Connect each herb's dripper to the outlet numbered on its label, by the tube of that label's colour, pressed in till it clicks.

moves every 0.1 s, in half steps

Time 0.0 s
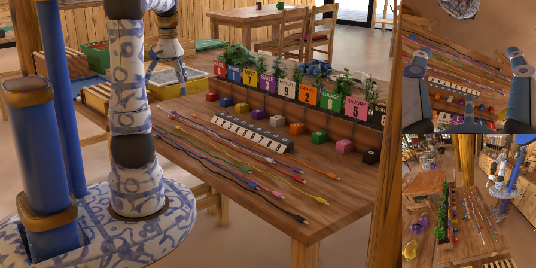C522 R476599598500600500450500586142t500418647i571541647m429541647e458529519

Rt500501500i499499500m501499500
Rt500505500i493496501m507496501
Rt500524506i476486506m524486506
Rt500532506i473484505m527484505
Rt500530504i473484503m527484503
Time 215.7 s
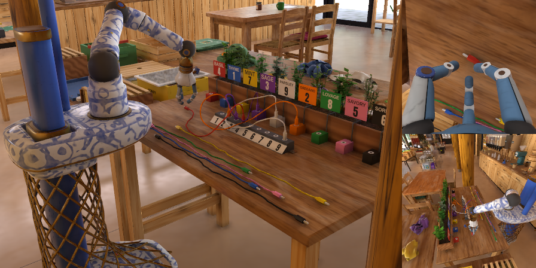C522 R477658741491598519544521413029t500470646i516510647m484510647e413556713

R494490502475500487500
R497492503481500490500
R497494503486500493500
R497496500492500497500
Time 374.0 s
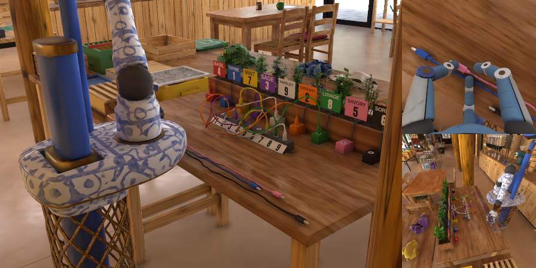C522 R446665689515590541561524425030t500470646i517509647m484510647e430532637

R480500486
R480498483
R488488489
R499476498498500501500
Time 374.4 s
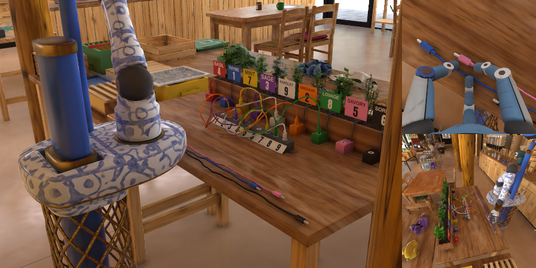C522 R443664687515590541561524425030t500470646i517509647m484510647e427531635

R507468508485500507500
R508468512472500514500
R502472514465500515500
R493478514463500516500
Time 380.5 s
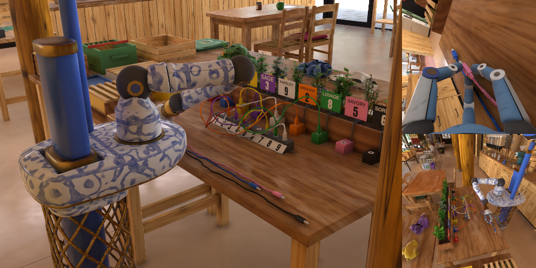C522 R446666691450555568532584456015t500478646i511506647m489506647e530591603

Rt500505500
Rt500505500
Rt500505500
Rt500501500i498499499
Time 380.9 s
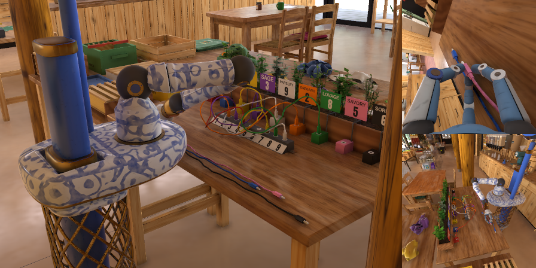C522 R446666691450555568532584456013t500483647i511507647m488506647e530591603

Rt500512494i482489489m518490489
Rt500524485i468481473m532482474
R500498500t500533476i461478459m539478459
R500494500499500498500i462480461m538480462
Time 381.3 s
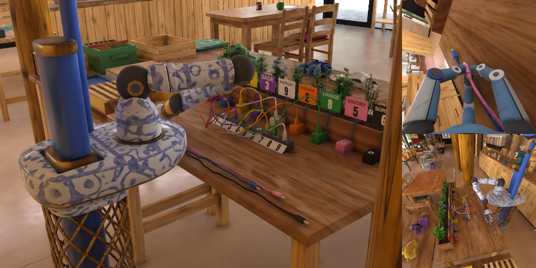C522 R446666691451555568532584456006t500485645i509504645m491504645e530591603

R500488500497500497500t500531478
R500478500491500492500t500530479
R498468501484500488500
R496460501478500484500
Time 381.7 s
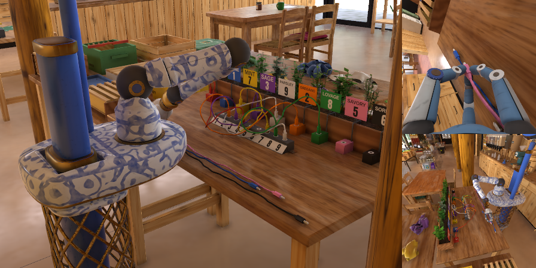C522 R446662691453561564536579451006t500486645i509504645m491504645e527578609

R498456501477500483500
R498456501477500483500
R498460501480500486500
R498474501
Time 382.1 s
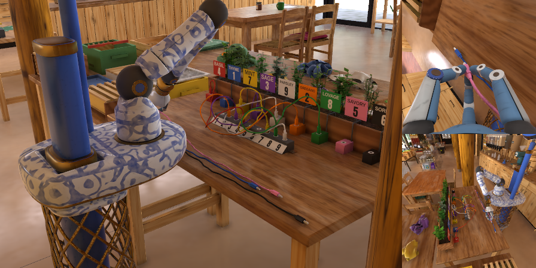C522 R445653691462576552545565438006t500486645i509504645m491504645e510548618

hold
R500498500499500498500
R500500500
hold
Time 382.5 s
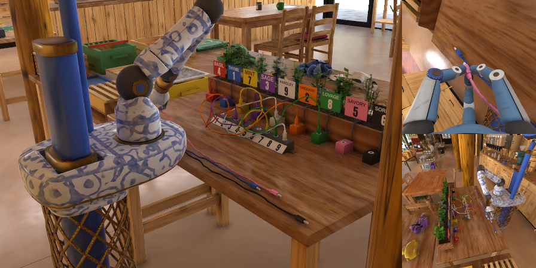C522 R445652691463577552545564438006t500486645i509504645m491504645e507544618

hold
hold
hold
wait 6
R507480499496502498500
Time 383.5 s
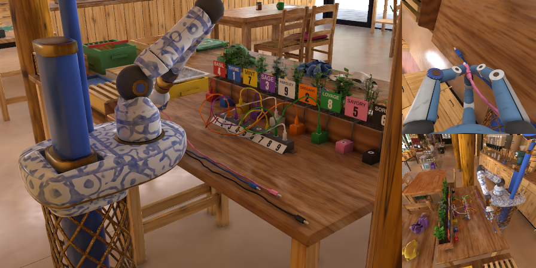C522 R446652691463577551545564437006t500486645i509504645m491504645e507545618

R513456497492506494500
R519436494486510491500i462481461
R525426492482512489500
R536414493481514487500
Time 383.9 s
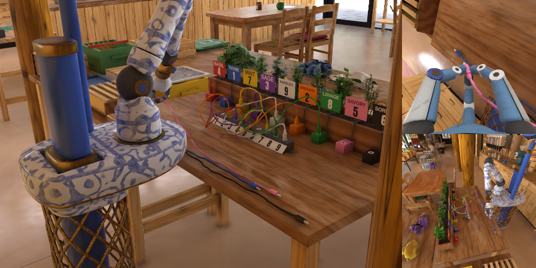C522 R450641689470583547544555429006t500486645i508505645m491504645e487525613

R546406492480514486500e336418452
R563414490478516484500e384450455
R583434483476518484500
R599458480476518484500
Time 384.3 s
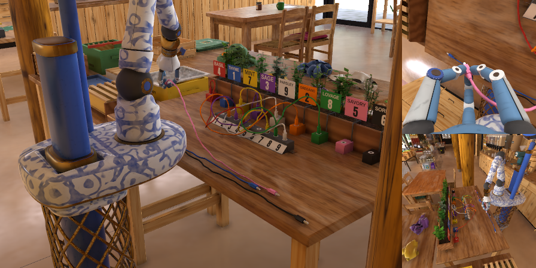C522 R465623686485593534539537416006t500486645i508505645m491504645e462512604

R606476479477516486500
R608484481478514487500
R608486481478514487500
R609486479480516486500
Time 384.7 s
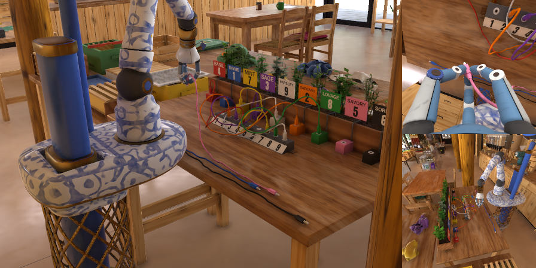C522 R488619681497598521532521408006t500486645i508505645m491504645e463513605

R609488479478516487500
R609488479478514487500
R609488479478514487500t500529480m538481462
R608488478477516488500
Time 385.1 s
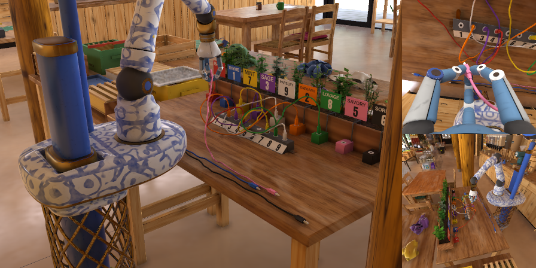C522 R511616676506600506523504403006t500486645i508505645m491505645e468516610

R609488479477516488500
R609488482478514490500
R608490481478514490500
R605502480478514493500
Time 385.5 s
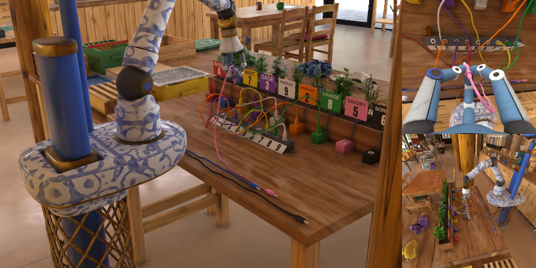C522 R533613671512599489512487402006t500486645i508505645m491505645e476522618

R599520480479514494500
R579550482485510495500
R557578483489506496500
R531598487492504499500
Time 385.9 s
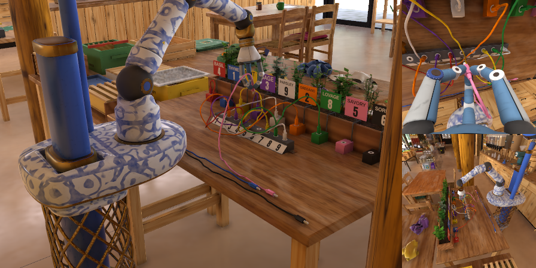C522 R548623668512597478505477403006t500486645i508505645m491505645e487533627

R514604488494502502500e534544524
R497594484497502505500
R487578482495502507500
R481560484494504508500
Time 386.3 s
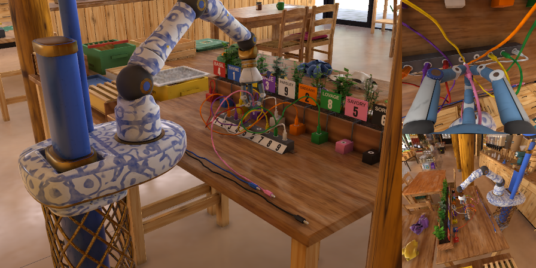C522 R548644664507596473504472404006t500486645i508505645m491505645e493542632

R481542487494502508500
R488520489497502505500
R495506494t500530479i463479462m537479463
hold
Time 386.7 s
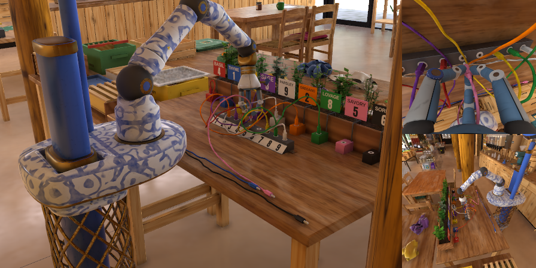C522 R545649662504596471504470405006t500486645i508504645m491504645e494544633

hold
hold
R498504504500500503500
R497510508
R498514507
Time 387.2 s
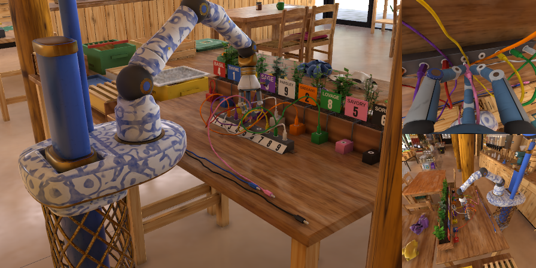C522 R545650663503596470504470405006t500486645i508504645m491504645e495546634

R498514501
R500512500
R502510499
R506506495
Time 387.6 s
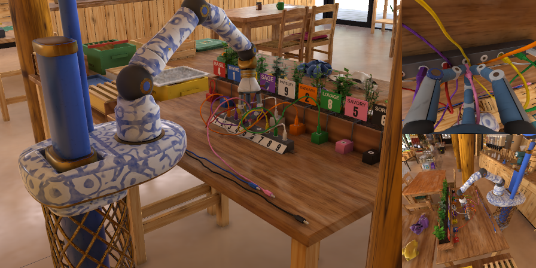C522 R545653663503596471504470405006t500486645i508504645m491504645e495547635

R512500490
R517498486
R515498487
R505500496
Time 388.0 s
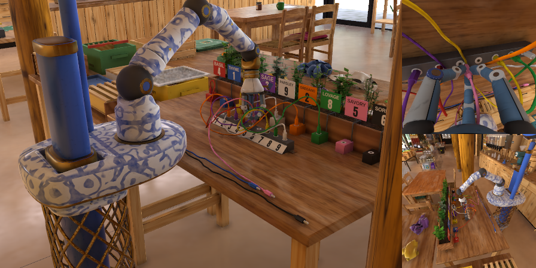C522 R548652661503596471504470405006t500486645i508504645m491504645e496547634

R494500505
R488500510
R489498509
R494498505
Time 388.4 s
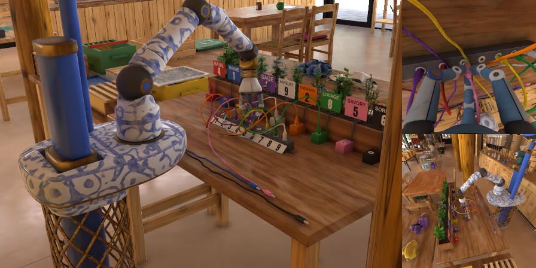C522 R546652663503596471504470405006t500486645i508504645m491504645e496547634

R497500503
R500504500
R499506498
R499508498
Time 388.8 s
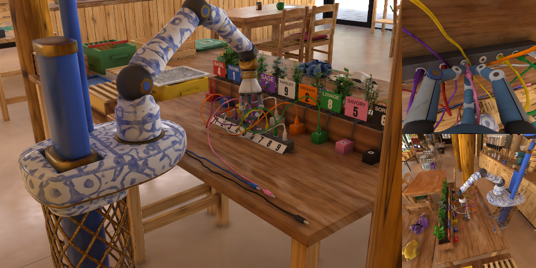C522 R546653663503596471504470405006t500486645i508504645m491504645e496548635

R500510500
R500510500
R500512500
hold
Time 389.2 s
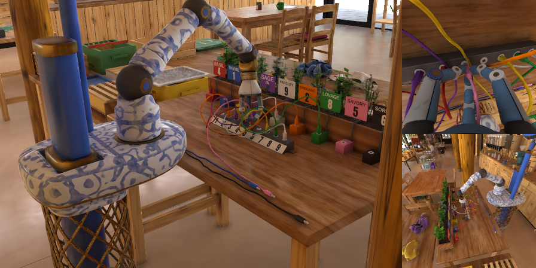C522 R546655663503596470504470405006t500486645i508505645m491504645e496548635

hold
R500504500
hold
hold
R500510500
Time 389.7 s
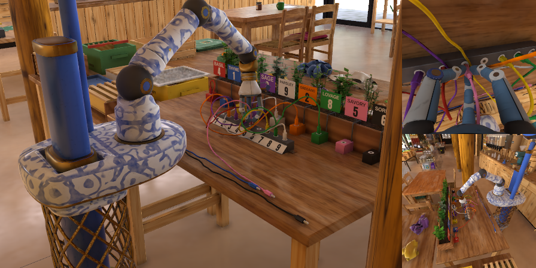C522 R546655663503596470504470405006t500486645i508505645m491504645e496549635

R500516503
R500518503
R500522503
R500524503
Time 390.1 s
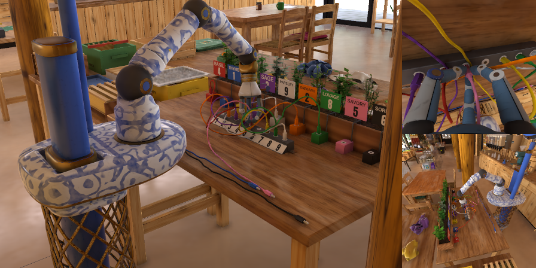C522 R546656663503595470504470405006t500487644i508505645m491505645e496550636

R500526503
R500524503
R500528503
R500528500
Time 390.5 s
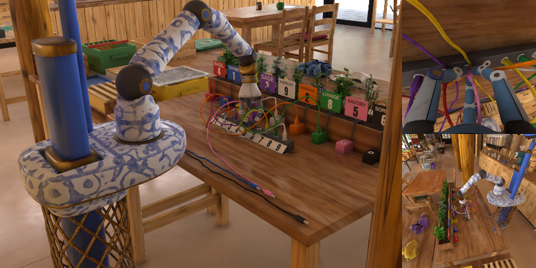C522 R546658663503596471504470405006t500489642i508507645m491507645e496551636

R500526500
Rt500525482i463476461m537477462
hold
R500522500
R499514498
R500506497
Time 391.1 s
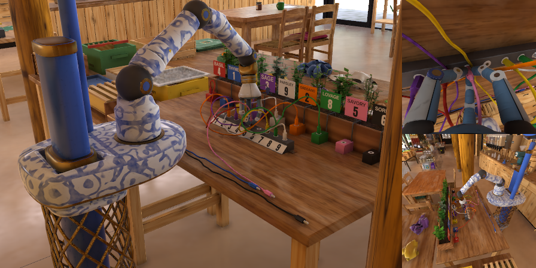C522 R546658663503596471504470405006t500489642i508507645m491507645e496551636

R500500497
R500494497
R500492497
hold
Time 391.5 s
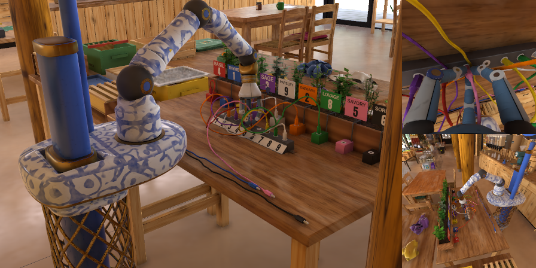C522 R546657663502596471504471405006t500488643i508506645m491505645e496550636

hold
Rt500523485i467480467m533481468
Rt500504496i487492488m513492488
Rt500481503i516508500m485509500
Rt500473503i526515501m474515501
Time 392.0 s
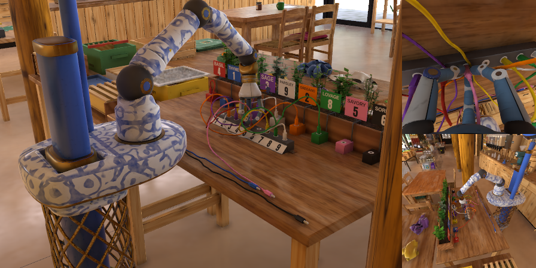C522 R546657662503596471504471405018t500479644i513507644m487507644e496550636

Rt500471503i530518502m471518502
Rt500485502i519511502m481511502
Rt500493501i507504501m493504501
hold
Rt500496501i499499500m501499500
Rt500495501
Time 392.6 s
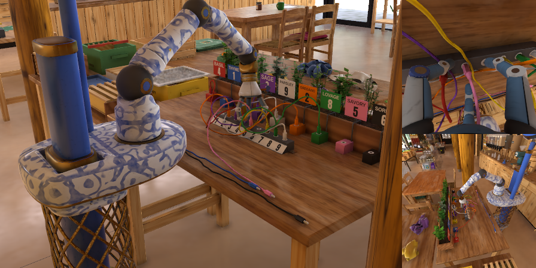C522 R546656663503596471504471404065t500462646i536521647m464521647e496549635

R500492503501500502500
R499468508504500502500t500494501
R498442523511500501500t500499500e493468477
R495420544521500500500t500502500e491458468
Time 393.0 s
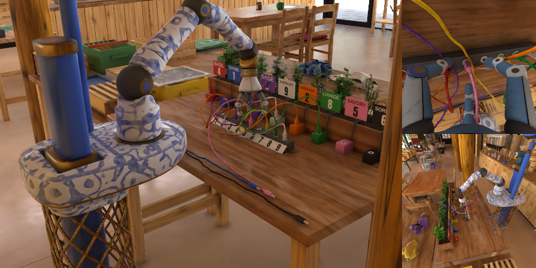C522 R546650665502597475504475403067t500456647i535520647m464520647e495546633

R495404555527500500500e488454465
R496388556528498502500t500502500
R499382533524486503500
R499386490515466503500
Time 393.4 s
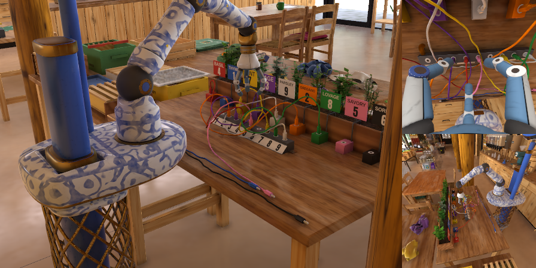C522 R545628676502600493509493401066t500459647i535520647m464520647e492535625

R502408451508448503500
R505438427503436503500
R509466416501432502500
R509484410501430502500
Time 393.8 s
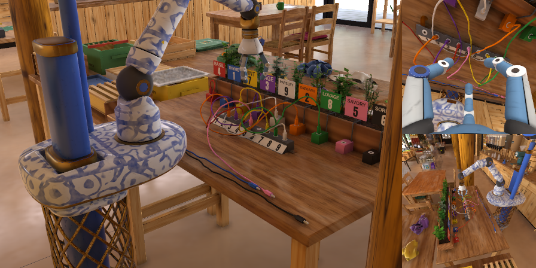C522 R546613663502600499550498413066t500459647i535520647m464520647e488524611

R511494406500430503500
R515502405498430501500
R515508405498430501500
R515508405500430500500
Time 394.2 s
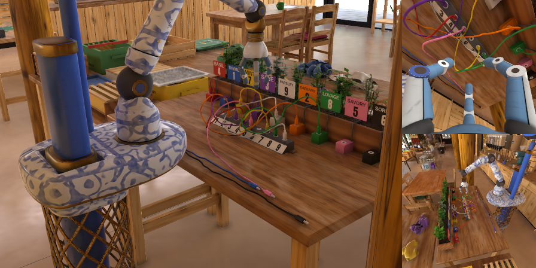C522 R548613642502600500586498449066t500459647i535520647m464520647e486519599

R515508405501430502500
R515508405498430501500
R514508406498430501500
R512508404498428501500
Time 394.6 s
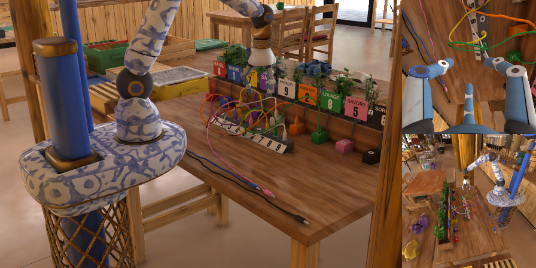C522 R551615622501600501600499497066t500459647i535520647m464520647e485517589

R515508405498428501500
R515508405498430501500e506500458
R515508405498430501500e507500457
R515508405497430500500e506502461
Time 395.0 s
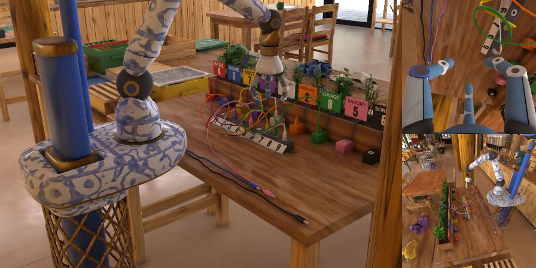C522 R554617602499600501588500547066t500459647i535520647m464520647e486516581

R515508405497430500500
R514508406497430500500
R515508405497428500500
R515508405497428500500
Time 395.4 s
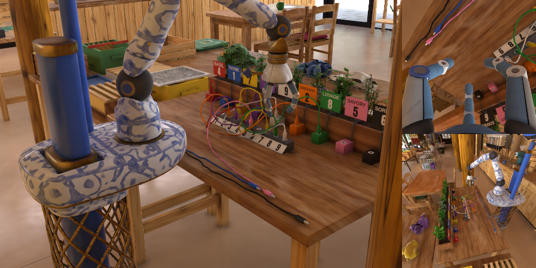C522 R557619582499600500553501585066t500459647i535520647m464520647e487517572

R514508406497430500500
R512508404497430500500
R514508409497434500500
R511508419497440500500
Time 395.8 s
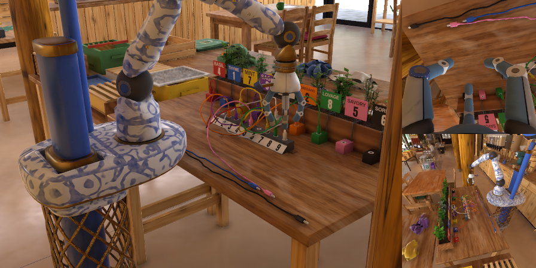C522 R559620564500600498511502599066t500459647i535520647m464520647e488520563

R510506433499450498500
R508504451499462498500
R505502469499476498500
R502500487
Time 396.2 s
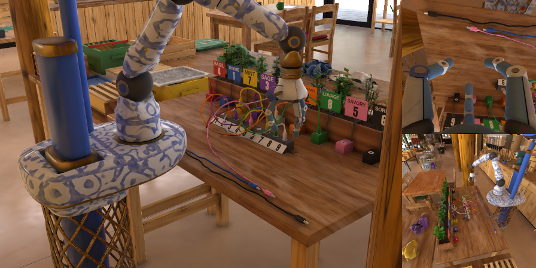C522 R561621551500600498477502597066t500459647i535520647m464520647e489522558

hold
hold
hold
B496505500
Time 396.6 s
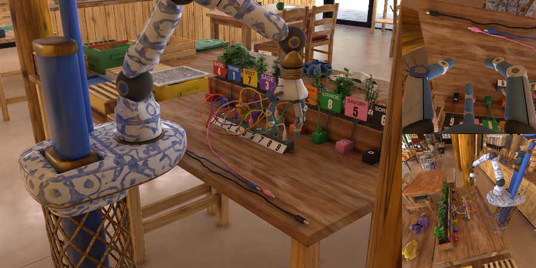C522 R561621550501600497476503597066t500459647i535520647m464520647e489522558

B489514500
B483522500
B481523500
B484519500
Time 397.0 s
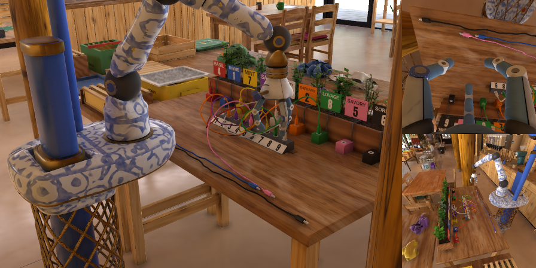C522 R552621553501600497476503597066t500459647i535520647m464520647e480522560

B491511500
hold
hold
hold
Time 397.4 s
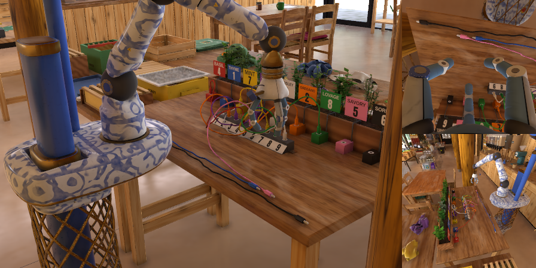C522 R549621554501600497476503597066t500459647i535520647m464520647e476522561

hold
hold
hold
R500518494500494500500
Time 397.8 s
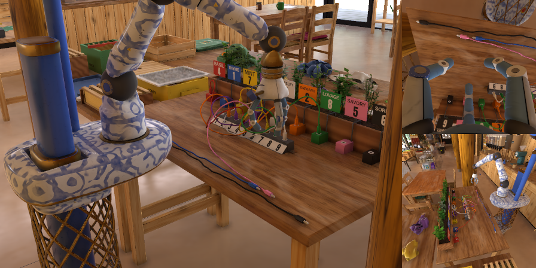C522 R549622554501600497476503597066t500459647i535520647m464520647e476522561

R501540489500488500500
R500560482500482500500
R500570479499478498500
R500582476499474498500
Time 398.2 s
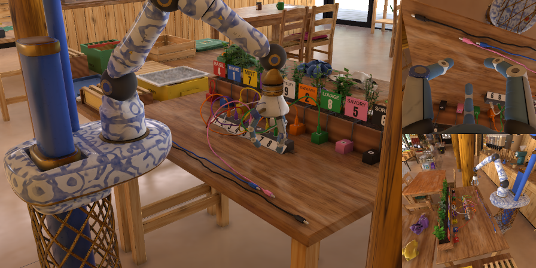C522 R549635550501600497463503593066t500459647i535520647m464520647e480526557

R502590475499472498500
R500586476499474498500
R500572479499478498500
R501556483499482498500
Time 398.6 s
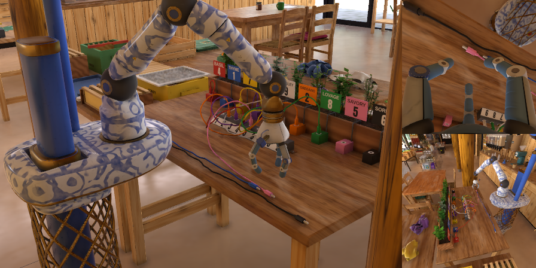C522 R549650546502600497448503585066t500459647i535520647m464520647e487534551

R501542486499486498500
R499522493
R499506498500498500500
hold
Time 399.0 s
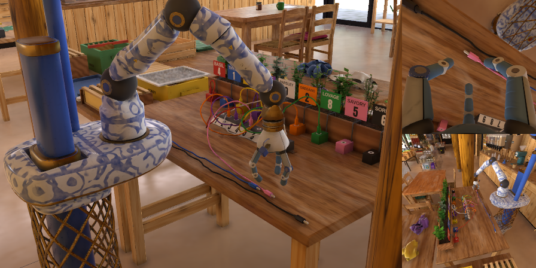C522 R549656544502600497442503582066t500459647i535520647m464520647e489537549

hold
R500500500t500511500i491495500m509495500
Ri487493501m513493501
Ri487493501m513493501
Ri487493500m513493500
